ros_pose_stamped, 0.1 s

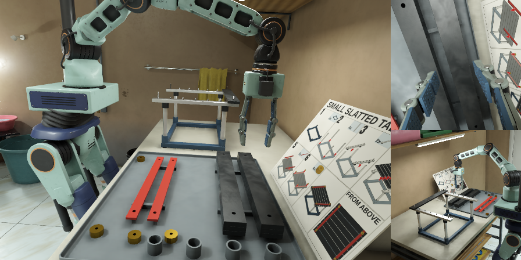R 630 -234 156, 0 1 -100, 100 -1 0, 58. Base. Camera 474 -890 362, -2 96 -28, 100 4 5
pose: {position: {x: 0.6305, y: -0.2341, z: 0.1563}, orientation: {x: -0.711, y: -0.704, z: -0.001, w: 0.004}}
gripper: {position: 0.0583}
base: {forward: 0.0000, left: 0.0000, turn_left: 0.000}

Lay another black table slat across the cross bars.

pose: {position: {x: 0.6322, y: -0.2620, z: 0.1443}, orientation: {x: -0.711, y: -0.703, z: -0.001, w: 0.000}}
base: {forward: 0.0000, left: -0.0002, turn_left: 0.000}
